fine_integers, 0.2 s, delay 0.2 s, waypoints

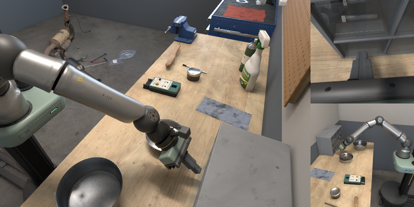R 817 78 935, 76 0 -65, 0 -100 0, 0. Camera 831 -245 1484, -32 66 -68, 90 44 0
81663,7796,93460,-28541,-2,-13101,0

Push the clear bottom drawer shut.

80191,7724,94157,-28542,3,-13109,17
